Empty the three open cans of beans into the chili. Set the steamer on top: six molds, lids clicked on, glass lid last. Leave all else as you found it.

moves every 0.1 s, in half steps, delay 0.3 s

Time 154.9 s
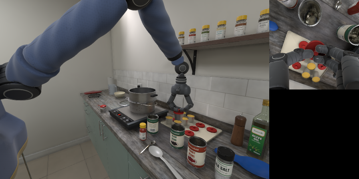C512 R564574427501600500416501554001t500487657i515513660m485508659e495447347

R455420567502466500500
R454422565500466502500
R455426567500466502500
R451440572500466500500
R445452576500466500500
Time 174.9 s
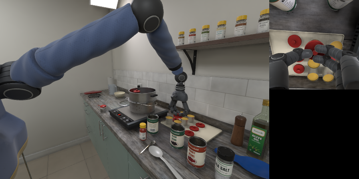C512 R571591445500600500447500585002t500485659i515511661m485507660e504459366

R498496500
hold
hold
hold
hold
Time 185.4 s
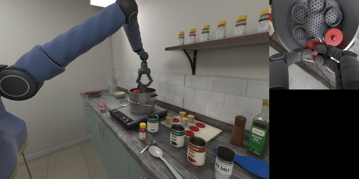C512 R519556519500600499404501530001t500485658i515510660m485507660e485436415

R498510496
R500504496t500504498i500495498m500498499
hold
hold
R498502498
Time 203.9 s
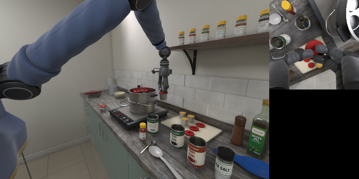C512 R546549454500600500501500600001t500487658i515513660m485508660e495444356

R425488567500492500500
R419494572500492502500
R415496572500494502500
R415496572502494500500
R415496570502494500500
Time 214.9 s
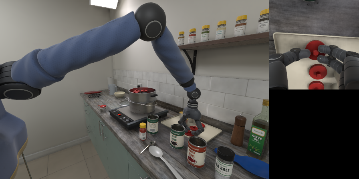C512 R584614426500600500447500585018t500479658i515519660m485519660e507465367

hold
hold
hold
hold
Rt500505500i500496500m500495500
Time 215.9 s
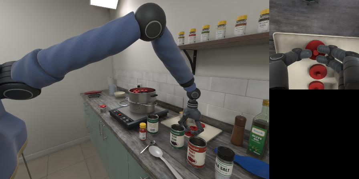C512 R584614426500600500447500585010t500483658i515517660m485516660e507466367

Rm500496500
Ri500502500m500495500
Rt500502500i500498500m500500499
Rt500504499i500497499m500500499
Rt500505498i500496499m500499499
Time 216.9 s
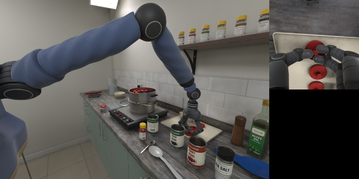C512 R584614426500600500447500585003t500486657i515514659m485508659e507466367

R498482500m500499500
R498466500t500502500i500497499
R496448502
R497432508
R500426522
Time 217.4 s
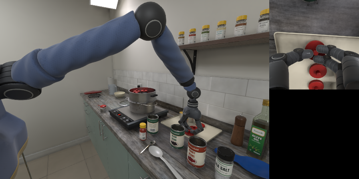C512 R584612426500600500447500585002t500486658i515514660m485508659e507465367

R505432542
R510448563t500503498i500496498
R514466587m500498499
R515480593t500504498i500495498
R512488587t500503498
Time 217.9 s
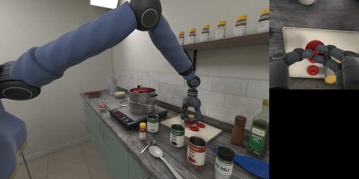C512 R585595432500600500447500585002t500486658i515514660m485508659e503456369

R509488570t500503499i500496499m500499500
R505490548t500502499
R502492526
R499494510
hold
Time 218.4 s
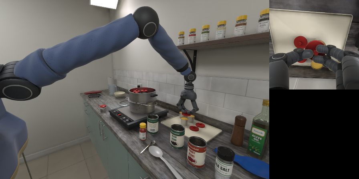C512 R590592453500600500447500585002t500487658i515514660m485508659e505460386

R498498498
hold
hold
hold
R498496496
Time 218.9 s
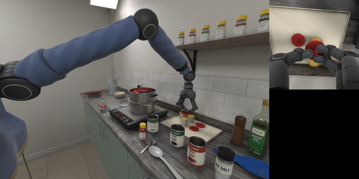C512 R590591456500600500447500585002t500486658i515514660m485508659e505461389

hold
hold
hold
hold
hold
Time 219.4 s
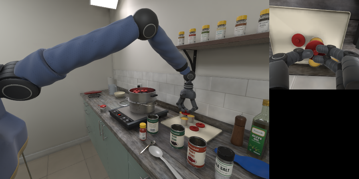C512 R590591455500600500447500585002t500486658i515514660m485508659e505461389

hold
hold
hold
hold
hold
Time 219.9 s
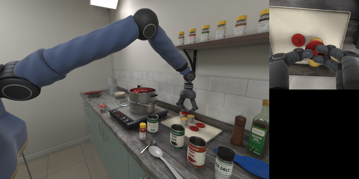C512 R590591455500600500447500585002t500486658i515514660m485508659e505461389

hold
hold
hold
R498498498
R496508500
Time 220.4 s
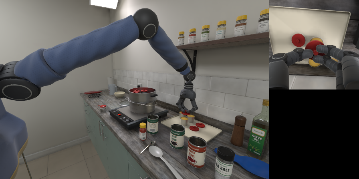C512 R590591455500600500447500585002t500486658i515514660m485508659e505461389

R492520501
R490536503i500496497m500500501
R492542503
R494540500
R496534498
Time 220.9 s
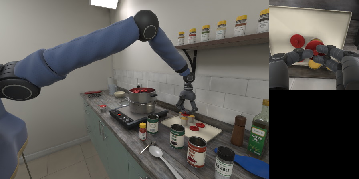C512 R589595455500600500447500585002t500486658i515514660m485508659e505462389

R496528500
R498526500
R498526498t500503499
R498528500i500497500m500499500
R498530500
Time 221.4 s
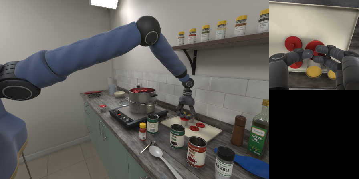C512 R589603456500600501447499585001t500486657i515513659m485507659e507467389

R496528500t500503500
R496522500498498500500
R496516500
R496506500
R496490500
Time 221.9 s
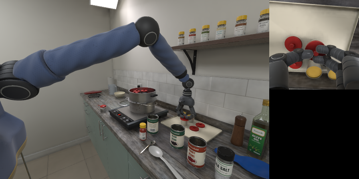C512 R589604456500600501447500585001t500487656i515514657m485507658e508469390

R498468498
R498446498
R494430496m500498499
R492434497
R498448498i500496498
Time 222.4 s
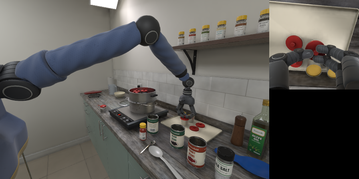C512 R589601456500600500446500584001t500487658i515514660m485508659e507467390

R500466500t500504498
R500482502m500498499
hold
hold
hold
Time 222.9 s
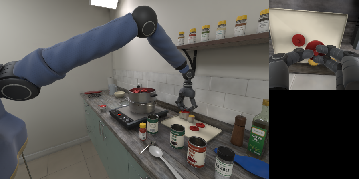C512 R589588456500600500446500584001t500487658i515514660m485507659e504459388

hold
hold
hold
hold
hold
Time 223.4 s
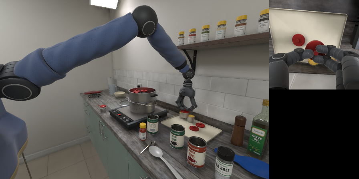C512 R589588456500600500446500584001t500487658i515514660m485507659e504458388

hold
hold
hold
hold
hold
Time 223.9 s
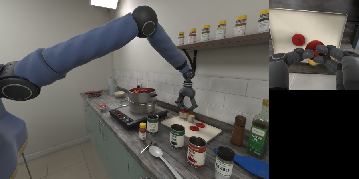C512 R589588456500600500446500584001t500487658i515514660m485507659e504458389

hold
R489496489
R476496478
R461494461
R446496446i500495497
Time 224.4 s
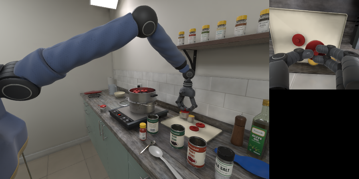C512 R589588456500600500446500584001t500487658i515514660m485507659e504458389

R433494431500502500500
R424496423
R420494423
R423490431
R429476453
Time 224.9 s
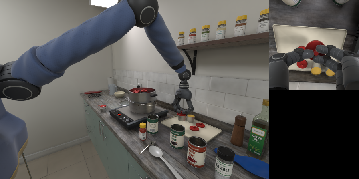C512 R576588442501600500447501585001t500487658i515513660m485507659e501452373

R434462481
R443442514
R451428540
R454418555500502502500
R456414563
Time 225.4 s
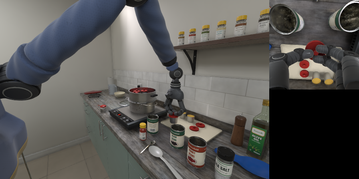C512 R557582430501600500447500585001t500487658i515513659m485507659e494442353

R456410565
R456412565
R458414565
R458416565
R461424573500502502500
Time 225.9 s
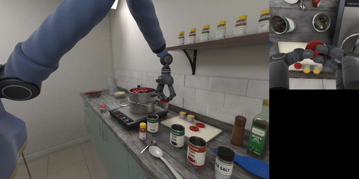C512 R546561445501600500448500585001t500487658i515513659m485507659e487432356

R466438581
R472460590
R477476598
R481488606
R484492609
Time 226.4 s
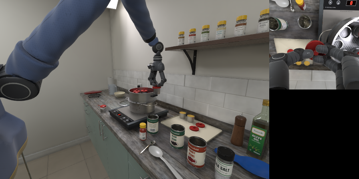C512 R536542465500600500448500586001t500487658i515513659m485507659e482424367

R486500607
R485506599e505526602
R488520581e508530588
R490536559
R494552534502502500500
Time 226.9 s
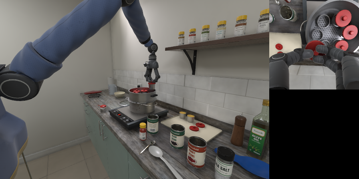C512 R532541493500600499448500586001t500487658i515513659m485507659e484426390

R497562514
R498558502
R496548498
R498532496
R498522496
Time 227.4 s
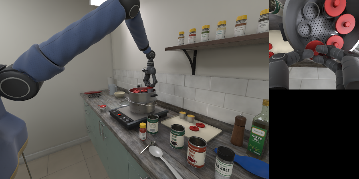C512 R531554505499600499449500586001t500487658i515513659m485507659e487434404

R498512496
R498506496
R500500496
hold
R498496498
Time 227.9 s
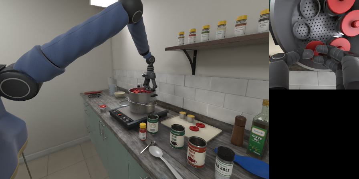C512 R531562505500600500449500586001t500487658i515513659m485507659e491439405

hold
hold
hold
hold
hold
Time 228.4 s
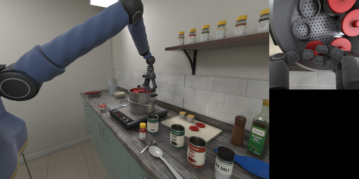C512 R531563505500600500449500586001t500487658i515513659m485507659e491440405

hold
R498498496
hold
hold
R500498498
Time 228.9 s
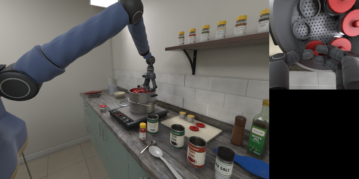C512 R531563505500600500449500586001t500487658i515513659m485507659e491440405

hold
hold
hold
hold
hold
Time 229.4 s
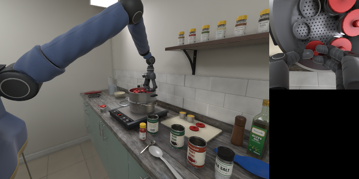C512 R531563505500600500449500586001t500487658i515513659m485507659e491440405

hold
hold
hold
hold
hold
